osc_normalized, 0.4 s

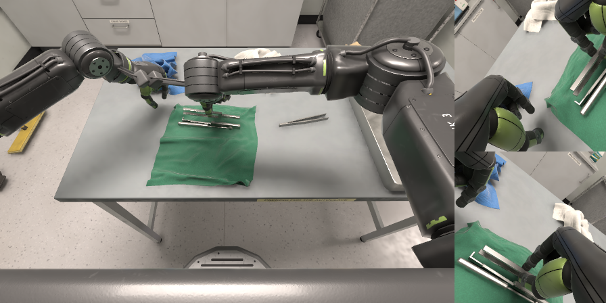R 508 46 873, 1 0 -100, 99 -11 1, 0, tips 16 36 124, 18 54 126, 7 45 63, -10 43 56, -22 42 51. L 541 191 880, 0 0 -100, -87 50 0, 13, tips 15 -27 124, 15 -67 126, 6 -43 74, -10 -41 66, -22 -39 60. Base. Head 0 58. Camera 92 2 1326, 53 0 -85, 0 -100 0

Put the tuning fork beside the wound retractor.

[0.004, -0.001, -0.066, -0.002, -0.139, -0.071, 1.00, 0.000, 0.000, 0.000, 0.000, 0.000, 0.000, 0.000, 0.000, 0.000, 0.000, 0.000, 0.000, 0.000, 0.000, 0.000, 0.000, 0.000, 0.000, 0.000, 0.000, 0.000, 0.73, 0.000, 0.000, 0.000, 0.000, 0.000, 0.000, 0.000, 0.000, 0.000, 0.000, 0.000, 0.000, 0.000, 0.000, 0.000, 0.000, 0.000, 0.000, 0.000, 0.000]
